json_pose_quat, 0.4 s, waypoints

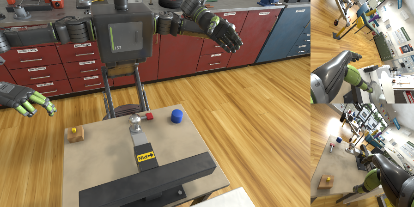R 437 -374 984, 15 28 -95, 40 86 31, 80, tips 15 -1 124, 24 95 125, 6 93 125, -10 41 66, -21 39 59. L 472 259 1190, 92 -37 -10, -32 -89 33, 96, tips 15 12 123, 21 -106 124, 4 -106 125, -13 -107 122, -28 -104 102. Base. Camera 922 -158 1427, -66 27 -70, 33 94 5
{"right": {"position": [0.437, -0.374, 0.984], "rotation": [0.041, 0.216, 0.963, 0.153], "gripper": 0.080, "thumb": [0.015, -0.001, 0.124], "index": [0.024, 0.095, 0.125], "middle": [0.006, 0.093, 0.125], "ring": [-0.010, 0.041, 0.066], "little": [-0.021, 0.039, 0.059]}, "left": {"position": [0.472, 0.259, 1.190], "rotation": [0.238, 0.742, -0.017, 0.626], "gripper": 0.096, "thumb": [0.015, 0.012, 0.123], "index": [0.021, -0.106, 0.124], "middle": [0.004, -0.106, 0.125], "ring": [-0.013, -0.107, 0.122], "little": [-0.028, -0.104, 0.102]}, "base": [0.000, 0.000, 0.000]}

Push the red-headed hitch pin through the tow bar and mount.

{"right": {"gripper": 0.072, "thumb": [0.015, -0.012, 0.123], "index": [0.015, 0.106, 0.124], "middle": [0.006, 0.044, 0.079]}, "left": {"position": [0.472, 0.260, 1.190]}}
